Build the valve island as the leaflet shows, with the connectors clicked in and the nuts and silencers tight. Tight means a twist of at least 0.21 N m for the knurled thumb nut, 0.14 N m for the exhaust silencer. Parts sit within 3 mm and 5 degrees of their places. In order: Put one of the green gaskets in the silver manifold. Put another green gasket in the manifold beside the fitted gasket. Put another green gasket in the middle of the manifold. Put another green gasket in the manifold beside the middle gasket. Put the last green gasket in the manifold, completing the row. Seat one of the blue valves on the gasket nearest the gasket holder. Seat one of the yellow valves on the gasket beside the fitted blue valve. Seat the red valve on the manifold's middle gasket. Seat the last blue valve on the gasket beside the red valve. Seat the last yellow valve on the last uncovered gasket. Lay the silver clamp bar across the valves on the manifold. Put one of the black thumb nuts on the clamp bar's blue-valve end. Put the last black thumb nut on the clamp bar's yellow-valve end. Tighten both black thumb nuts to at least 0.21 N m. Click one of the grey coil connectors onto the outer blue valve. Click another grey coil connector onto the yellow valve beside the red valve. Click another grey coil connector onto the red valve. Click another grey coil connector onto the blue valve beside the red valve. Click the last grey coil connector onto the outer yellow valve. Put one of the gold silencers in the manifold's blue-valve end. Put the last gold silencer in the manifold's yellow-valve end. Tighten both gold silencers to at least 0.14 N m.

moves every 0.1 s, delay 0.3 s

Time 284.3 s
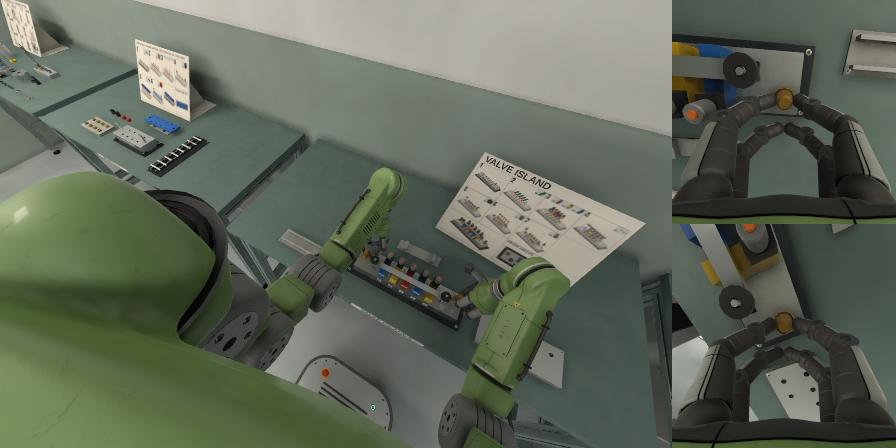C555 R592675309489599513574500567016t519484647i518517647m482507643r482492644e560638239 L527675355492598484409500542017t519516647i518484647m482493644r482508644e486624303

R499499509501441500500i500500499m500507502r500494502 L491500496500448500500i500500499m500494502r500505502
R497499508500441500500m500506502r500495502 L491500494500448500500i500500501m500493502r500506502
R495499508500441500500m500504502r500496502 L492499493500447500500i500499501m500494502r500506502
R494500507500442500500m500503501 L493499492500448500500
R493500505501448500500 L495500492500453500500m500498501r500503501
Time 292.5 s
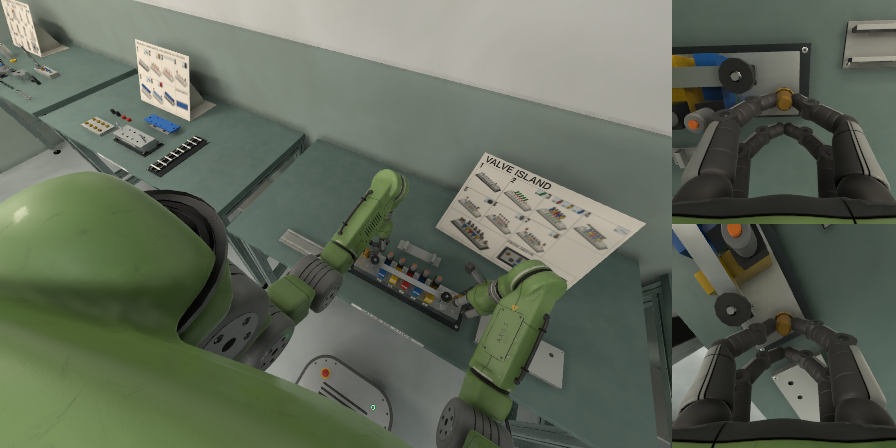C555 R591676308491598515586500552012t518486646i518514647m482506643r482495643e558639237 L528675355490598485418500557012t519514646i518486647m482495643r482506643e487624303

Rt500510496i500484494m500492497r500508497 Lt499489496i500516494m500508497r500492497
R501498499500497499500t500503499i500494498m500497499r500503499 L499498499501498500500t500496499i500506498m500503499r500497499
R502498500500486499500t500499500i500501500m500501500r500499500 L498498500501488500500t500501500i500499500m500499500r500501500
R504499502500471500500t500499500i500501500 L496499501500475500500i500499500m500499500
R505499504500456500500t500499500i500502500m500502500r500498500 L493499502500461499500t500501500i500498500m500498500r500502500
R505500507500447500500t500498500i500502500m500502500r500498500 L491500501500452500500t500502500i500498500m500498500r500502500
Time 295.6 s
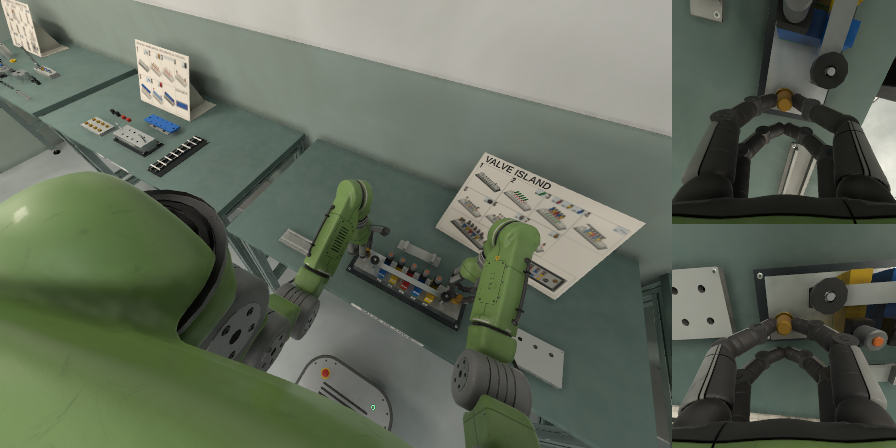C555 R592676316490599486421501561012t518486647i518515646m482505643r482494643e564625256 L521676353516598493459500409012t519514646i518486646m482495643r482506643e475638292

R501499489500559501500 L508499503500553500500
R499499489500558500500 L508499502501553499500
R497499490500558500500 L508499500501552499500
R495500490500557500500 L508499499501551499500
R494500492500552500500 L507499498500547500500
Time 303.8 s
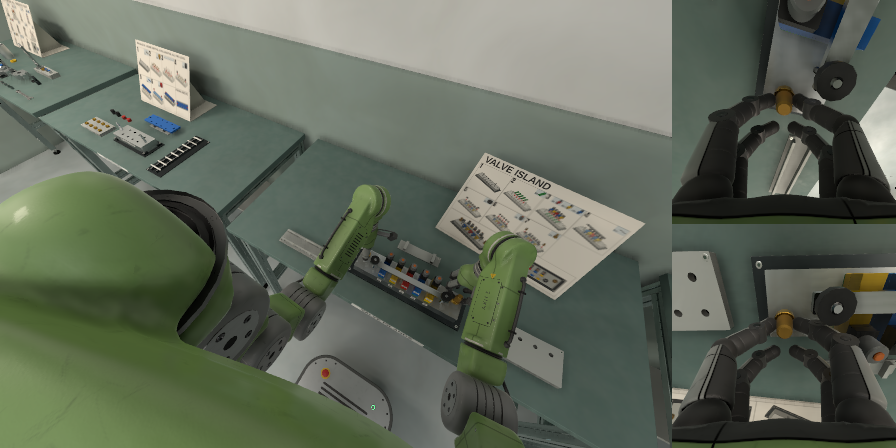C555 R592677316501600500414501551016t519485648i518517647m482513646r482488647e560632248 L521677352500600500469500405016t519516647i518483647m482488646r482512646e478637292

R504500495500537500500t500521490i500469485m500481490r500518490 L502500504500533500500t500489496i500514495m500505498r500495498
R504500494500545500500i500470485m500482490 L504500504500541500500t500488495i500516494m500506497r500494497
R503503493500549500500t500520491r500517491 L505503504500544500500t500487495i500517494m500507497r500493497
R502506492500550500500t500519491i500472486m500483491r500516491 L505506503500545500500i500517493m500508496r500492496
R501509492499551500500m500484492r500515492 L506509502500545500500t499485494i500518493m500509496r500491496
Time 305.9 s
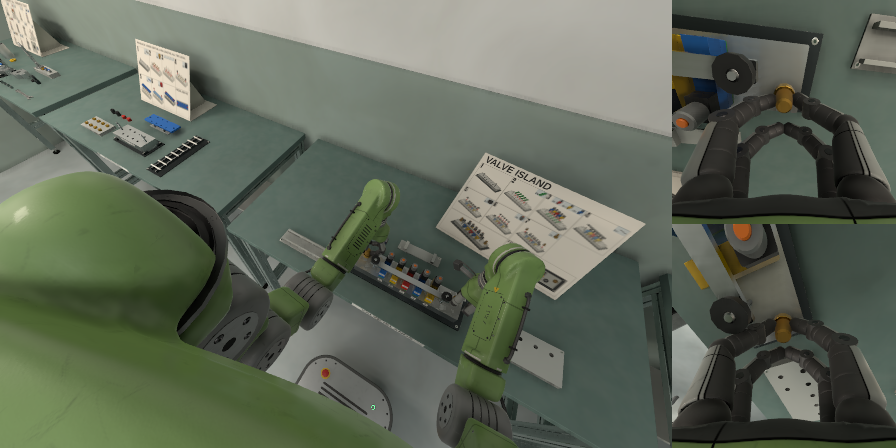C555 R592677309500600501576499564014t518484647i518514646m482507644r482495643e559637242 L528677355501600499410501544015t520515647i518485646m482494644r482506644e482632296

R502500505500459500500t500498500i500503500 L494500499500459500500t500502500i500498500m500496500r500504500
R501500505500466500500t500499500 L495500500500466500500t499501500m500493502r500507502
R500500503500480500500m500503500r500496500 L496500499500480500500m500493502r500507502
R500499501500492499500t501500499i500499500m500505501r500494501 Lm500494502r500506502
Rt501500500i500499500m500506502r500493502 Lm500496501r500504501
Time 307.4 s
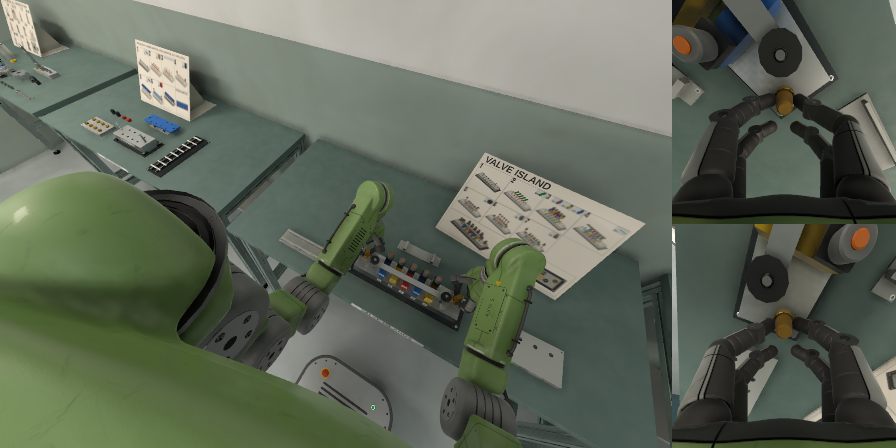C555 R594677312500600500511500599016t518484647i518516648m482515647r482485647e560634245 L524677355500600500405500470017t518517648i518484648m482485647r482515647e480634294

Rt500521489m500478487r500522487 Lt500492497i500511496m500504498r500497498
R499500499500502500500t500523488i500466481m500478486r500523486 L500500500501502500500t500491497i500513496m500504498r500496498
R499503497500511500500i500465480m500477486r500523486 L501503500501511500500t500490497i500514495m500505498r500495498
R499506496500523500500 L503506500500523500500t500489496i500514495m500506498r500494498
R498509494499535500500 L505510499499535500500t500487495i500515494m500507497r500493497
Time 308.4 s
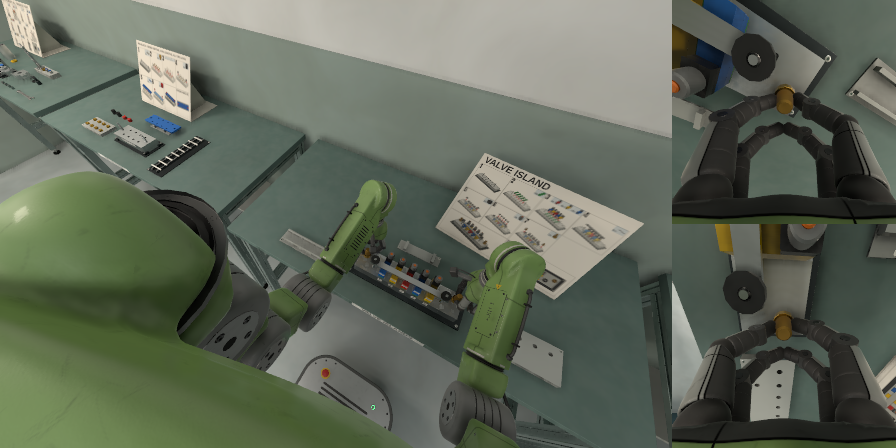C555 R593677311499600502552499585012t516486646i518515646m482505642r482495643e560635244 L527677357501600500401500514014t520515647i518485645m482494644r482506644e482633297

Lt499483493i500523491m500514493r500487493
L497512495500502502500t499482492i500524490r500486492
Li500526489m500516492r500485492
Lt499481491i500527488m500517491r500484491
R502509494t501518491i500474487m500482490r500518490 L497510495
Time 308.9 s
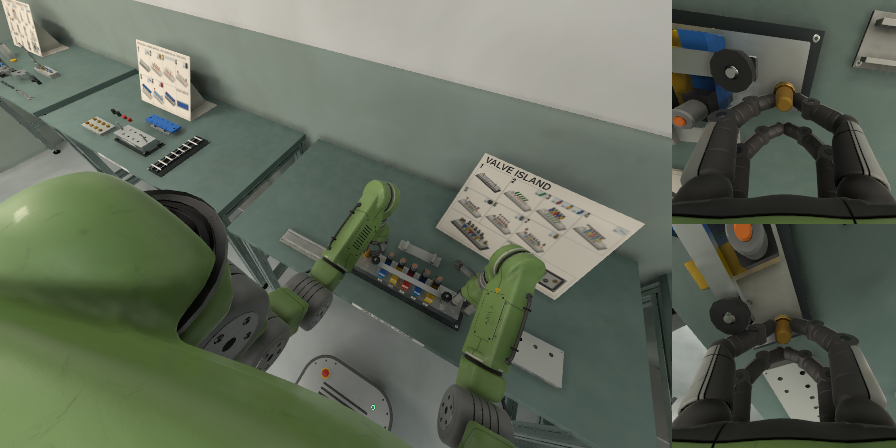C555 R592677310499600503576499565012t517486646i518514645m482505642r482495643e560636243 L528677357501600500410501544013t520514646i518485645m482494643r482505643e483632297

R502504494t500506498i500491497m500494497r500507497 L497505495t499487494i500520493m500509495r500491495
R502498495t500499500i500501500m500501500r500499500 L497499495t499499498i500505499m500495501r500505501
R502497495t500498500m500501500r500499500 L497498495500501501500t499507500i500494501m500485503r500515503
R502497495t500498500i500502500m500501500r500498500 Lt499509500i500493501m500484503r500516503
R501498496499501499500t500499500i500502500m500501500r500498500 L498498496t499508501i500492501
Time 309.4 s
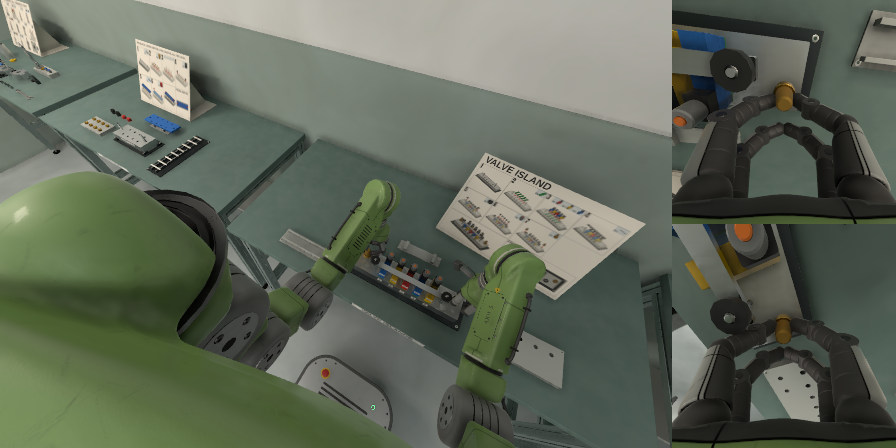C555 R592677309499600502576499565013t517485646i518514645m482506643r482494643e559636242 L528677356500600500410500544013t520514646i518485645m482494643r482506643e482632296

R499499498t500495500i500506500m500508501r500492501 Lt500503500i500496500
Rt500496500i500507500m500511502r500490502 Lm500498501
Rt501497500i500506501m500511503r500490503 Lt500499500
Ri500502501m500508502r500493502 Li500501500
Ri500499501m500505501
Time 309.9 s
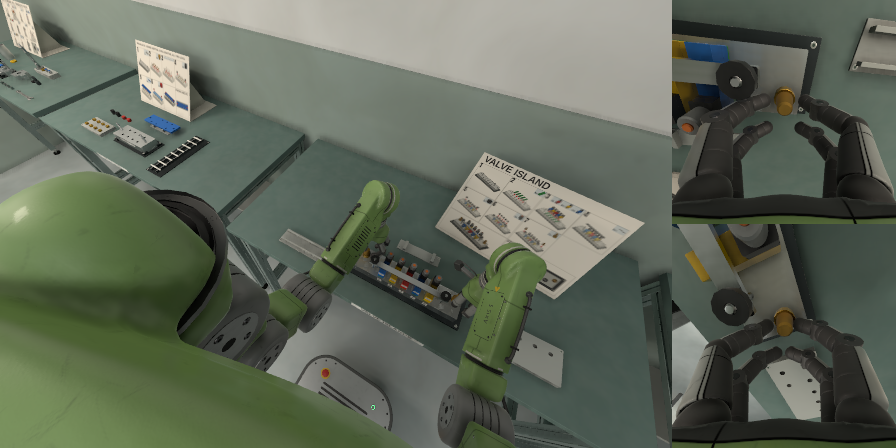C555 R592676309500600500577500564023t517480647i518519646m482511644r482488644e559636243 L527676355500600500411500545030t518523646i518477646m482478646r482522646e481632296

Rr500497500
R499500499i500499500
Rr500499500
hold
hold
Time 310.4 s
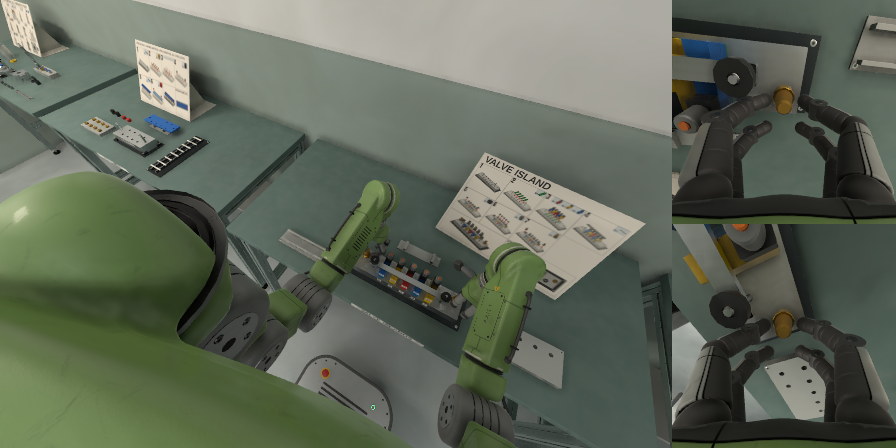C555 R592677309500600500577500564027t518478647i518522647m482521646r482479646e559636242 L527677355500600500411500545028t518522646i518478646m482478647r482522646e481632295

R500490499t500494500i500506500m500506500r500494500 L500489499t500506500i500494500m500494500r500506500
R501480498500499500500m500507500 L497477499500499500500
R503472491501493500500t500495500 L488470498500493500500
R507469482500485500500 L476470496500486500500
R513469470500474500500 L460471494500476500500
R519470461500465500500 L447472493500468500500
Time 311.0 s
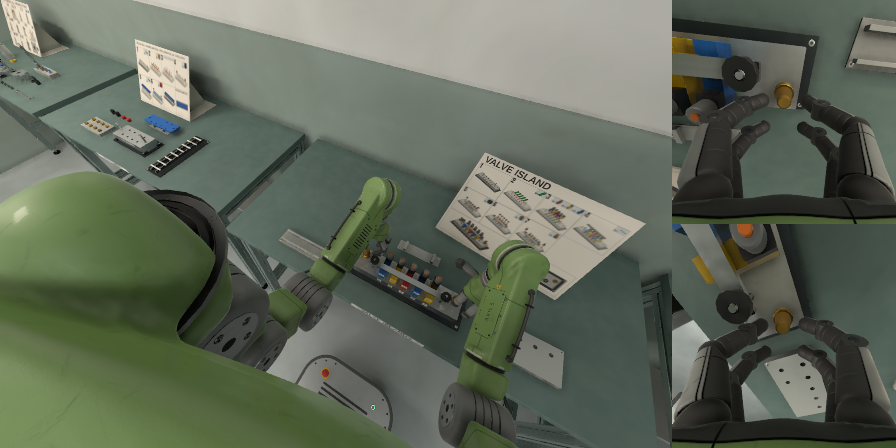C555 R592673308500600500577500564036t518474647i518526647m482525646r482475646e559635243 L527672355500600500411500545036t518527646i518474646m482474647r482526646e481630295

R521471456499461500500 L442473493499465500500
R520471459499463500500 L445472493499467500500
R515472469499472500500 L458473495499475501500
R510474481499482499500 L473475497499484502500
R505484491499491499500 L487484499499492502500
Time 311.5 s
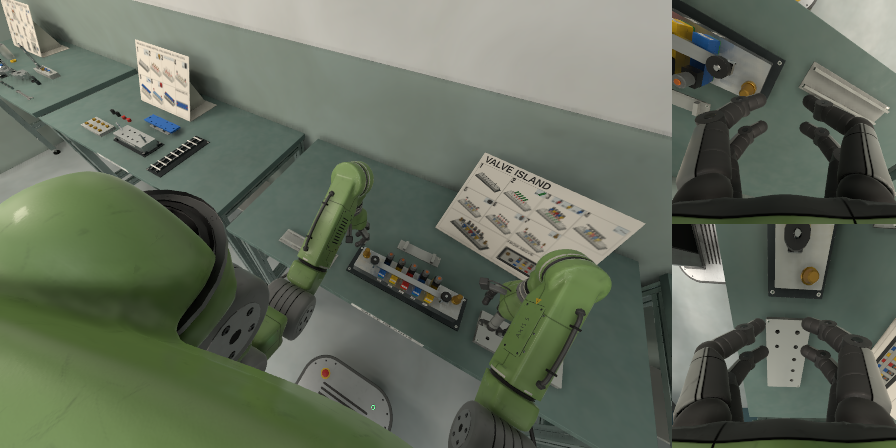C555 R600657293500600501538499592040t518472647i518528647m482528646r482473646e558623235 L506657353501600501400501503040t518528646i518472646m482472647r482528646e472623289

Re498484498 L496494500500497501500e499487497
Re499490499 Le500494498
Re499490499
Re499490499
Re499491499
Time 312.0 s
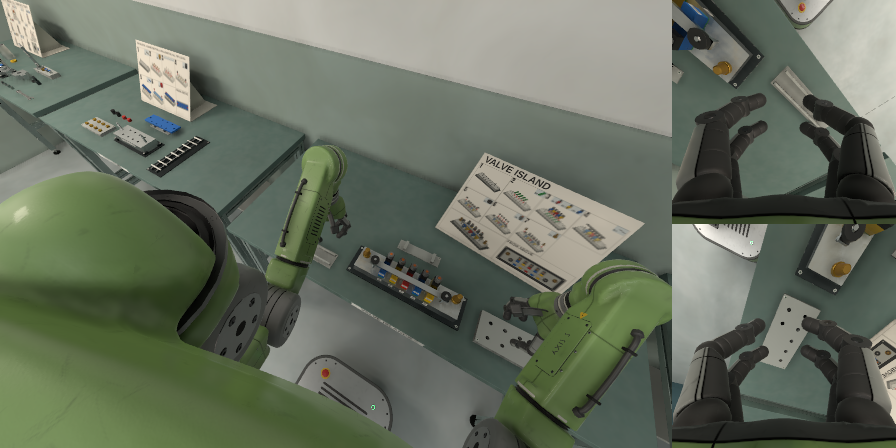C555 R605647284500600500510500600040t518472647i518528647m482528646r482473646e557613231 L493647352500600500403500476040t518528646i518472646m482472647r482528646e468612285

hold
hold
hold
Re500494500
hold
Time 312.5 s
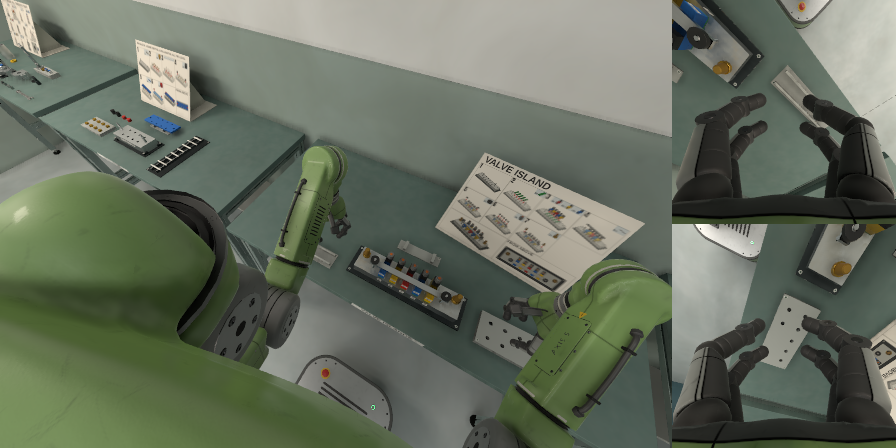C555 R605647284500600500510500600040t518472647i518528647m482528646r482473646e557613231 L494647352500600500403500476040t518528646i518472646m482472647r482528646e468612284

R500499499
hold
hold
hold
hold
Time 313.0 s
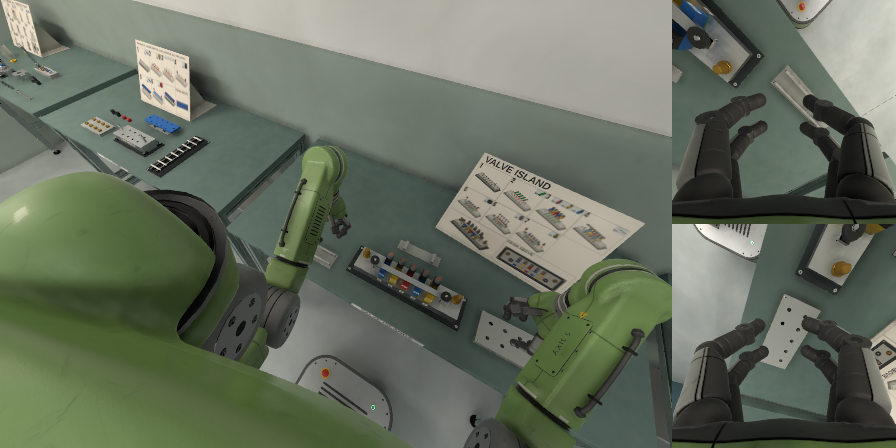C555 R605647284500600500510500600040t518472647i518528647m482528646r482473646e557612231 L494648352500600500403500476040t518528646i518472646m482472647r482528646e468612284

hold
hold
hold
hold
hold
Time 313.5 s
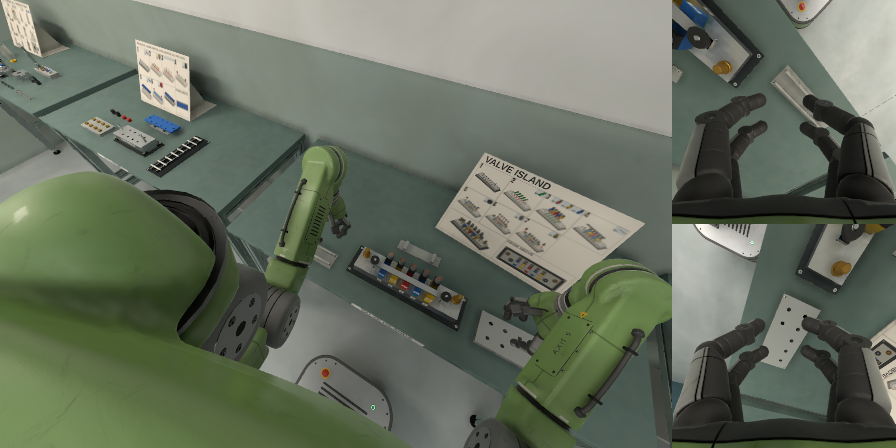C555 R605647284500600500510500600040t518472647i518528647m482528646r482473646e557612231 L494648352500600500403500476040t518528646i518472646m482472647r482528646e468612284

done
